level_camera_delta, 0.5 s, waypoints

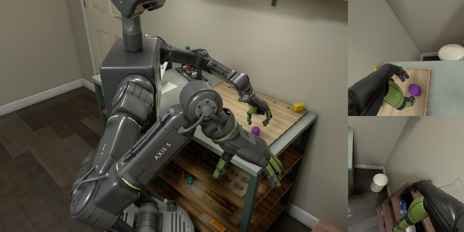R 148 443 436, 0 100 0, 100 0 -1, 96, tips 15 -12 123, 21 106 124, 4 106 125, -13 107 122, -28 104 102. L 371 720 1036, 0 100 0, -100 0 7, 50, tips 15 -14 124, 24 -79 126, 6 -79 125, -10 -40 66, -21 -39 60. Base. Camera 801, -1 55 84, 100 1 0

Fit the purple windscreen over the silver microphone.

R500500500t500500500 L499536500t500500500l500500499 B500500500
